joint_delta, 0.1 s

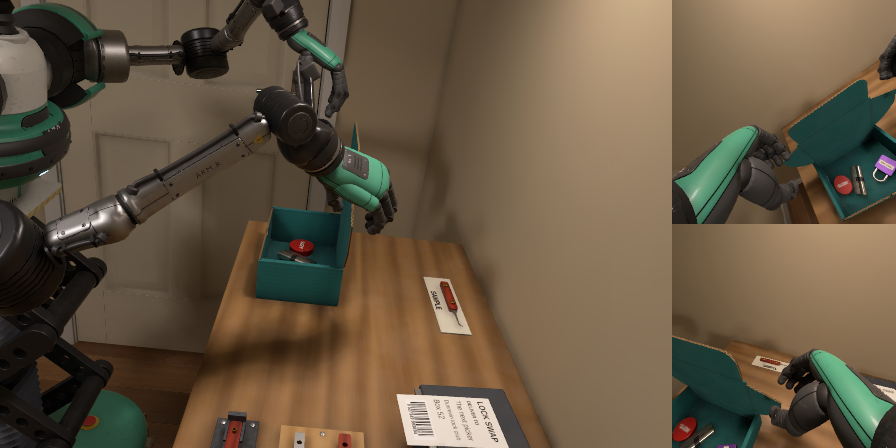R joints 73 43 -41 88 72 -70 43, 635 -160 213, 1 55 -84, 100 0 1, 32, tips 15 23 124, 21 69 125, 4 70 125, -13 70 122, -28 72 109. L joints 97 36 -59 98 62 -98 53, 563 113 282, 1 -5 -100, -100 0 -1, 29, tips 15 -25 125, 21 -69 125, 4 -69 125, -12 -70 122, -27 -72 110. Torso joints 230. Base. Camera 566 -893 532, 5 90 -43, 99 0 12

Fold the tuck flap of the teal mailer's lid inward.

R500499500500498502502498t500501500i500500500m500499500r500500500l500500500 L538408493366482520471499i500500499m500500500r500500500l500500500 B500500500
